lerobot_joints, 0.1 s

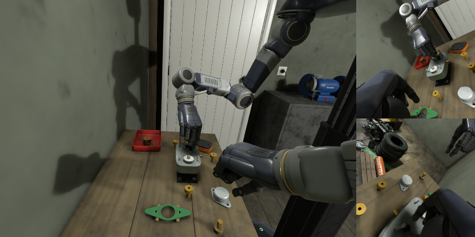R joints 7 29 -26 76 50 -96 -78, 444 -29 105, 0 0 -100, -23 97 0, 10, tips 15 29 125, 15 65 125, 7 43 75, -10 40 66, -21 39 60. L joints 34 11 5 101 58 -110 -76, 397 245 172, 15 -27 -95, -47 82 -31, 9, tips 15 -30 124, 15 -64 126, 7 -44 74, -10 -41 66, -22 -39 59. Torso joints 730. Base. Camera 534 518 430, -6 -92 -39, -100 4 6
{"right_j1.pos": 7.1, "right_j2.pos": 29.5, "right_j3.pos": -26.5, "right_j4.pos": 75.9, "right_j5.pos": 49.8, "right_j6.pos": -96.2, "right_j7.pos": -77.9, "right_grip.pos": 11, "right_thumb_x.pos": 15.0, "right_thumb_y.pos": 28.8, "right_thumb_z.pos": 124.7, "right_index_x.pos": 15.2, "right_index_y.pos": 64.6, "right_index_z.pos": 125.1, "right_middle_x.pos": 6.6, "right_middle_y.pos": 43.3, "right_middle_z.pos": 74.6, "right_ring_x.pos": -9.5, "right_ring_y.pos": 40.3, "right_ring_z.pos": 66.1, "right_little_x.pos": -21.3, "right_little_y.pos": 39.1, "right_little_z.pos": 59.8, "left_j1.pos": 34.0, "left_j2.pos": 11.2, "left_j3.pos": 4.8, "left_j4.pos": 101.3, "left_j5.pos": 58.2, "left_j6.pos": -109.9, "left_j7.pos": -76.0, "left_grip.pos": 10, "left_thumb_x.pos": 14.5, "left_thumb_y.pos": -29.6, "left_thumb_z.pos": 124.3, "left_index_x.pos": 15.0, "left_index_y.pos": -64.1, "left_index_z.pos": 125.5, "left_middle_x.pos": 6.7, "left_middle_y.pos": -43.6, "left_middle_z.pos": 73.5, "left_ring_x.pos": -9.6, "left_ring_y.pos": -40.7, "left_ring_z.pos": 65.7, "left_little_x.pos": -21.6, "left_little_y.pos": -39.4, "left_little_z.pos": 59.3, "t1.pos": 729.7, "forward.pos": 0.0, "left.pos": 0.0, "turn_left.pos": 0.0}

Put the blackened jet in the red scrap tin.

{"right_j1.pos": 7.2, "right_j2.pos": 28.7, "right_j3.pos": -26.7, "right_j4.pos": 74.8, "right_j5.pos": 49.4, "right_j6.pos": -94.9, "right_j7.pos": -79.2, "right_grip.pos": 11, "right_thumb_x.pos": 14.4, "right_thumb_y.pos": 28.8, "right_thumb_z.pos": 124.0, "right_index_x.pos": 14.7, "right_index_y.pos": 65.3, "right_index_z.pos": 125.2, "right_middle_x.pos": 6.5, "right_middle_y.pos": 43.2, "right_middle_z.pos": 74.6, "right_ring_x.pos": -9.5, "right_ring_y.pos": 40.3, "right_ring_z.pos": 66.2, "right_little_x.pos": -21.1, "right_little_y.pos": 39.1, "right_little_z.pos": 59.9, "left_j1.pos": 34.0, "left_j2.pos": 11.2, "left_j3.pos": 4.8, "left_j4.pos": 101.3, "left_j5.pos": 58.2, "left_j6.pos": -109.9, "left_j7.pos": -76.0, "left_grip.pos": 10, "left_thumb_x.pos": 14.6, "left_thumb_y.pos": -29.3, "left_thumb_z.pos": 124.3, "left_index_x.pos": 14.8, "left_index_y.pos": -64.0, "left_index_z.pos": 125.5, "left_middle_x.pos": 6.6, "left_middle_y.pos": -43.6, "left_middle_z.pos": 73.7, "left_ring_x.pos": -9.6, "left_ring_y.pos": -40.7, "left_ring_z.pos": 65.8, "left_little_x.pos": -21.7, "left_little_y.pos": -39.8, "left_little_z.pos": 58.6, "t1.pos": 729.7, "forward.pos": 0.0, "left.pos": -0.2, "turn_left.pos": 0.0}
